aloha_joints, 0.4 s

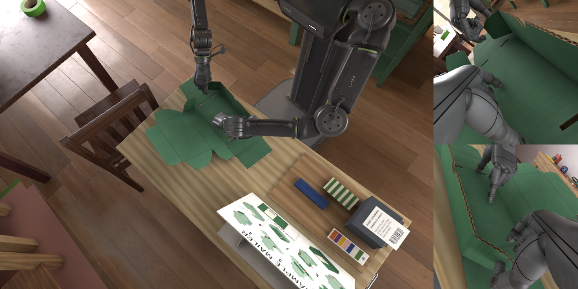R joints 43 61 -71 118 47 -42 27, 444 -159 36, -1 9 -100, 80 60 5, 19, tips 13 17 91, 14 61 91, 5 36 62, -8 34 56, -18 33 50. L joints 53 23 -69 76 86 -62 -56, 501 12 10, 1 -1 -100, 9 100 0, 63, tips 13 12 103, 13 -89 104, 5 -37 62, -8 -33 56, -18 -33 50. Torso joints 731. Base. Camera 779 454 1071, -17 -36 -92, -75 65 -11
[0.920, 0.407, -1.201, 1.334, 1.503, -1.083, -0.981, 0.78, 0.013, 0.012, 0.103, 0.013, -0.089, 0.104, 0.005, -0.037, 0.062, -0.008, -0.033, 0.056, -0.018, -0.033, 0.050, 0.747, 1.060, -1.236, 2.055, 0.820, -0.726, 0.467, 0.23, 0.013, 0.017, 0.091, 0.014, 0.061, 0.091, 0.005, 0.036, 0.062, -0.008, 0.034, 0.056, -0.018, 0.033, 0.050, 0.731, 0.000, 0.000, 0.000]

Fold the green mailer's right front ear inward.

[0.915, 0.394, -1.217, 1.308, 1.485, -1.081, -0.982, 0.59, 0.013, 0.006, 0.105, 0.014, -0.077, 0.107, 0.005, -0.037, 0.062, -0.009, -0.033, 0.055, -0.017, -0.033, 0.051, 0.934, 0.775, -1.346, 1.683, 1.581, -0.858, -0.399, 0.22, 0.014, 0.018, 0.090, 0.014, 0.061, 0.091, 0.005, 0.037, 0.062, -0.008, 0.034, 0.056, -0.018, 0.033, 0.049, 0.730, 0.000, 0.000, 0.000]
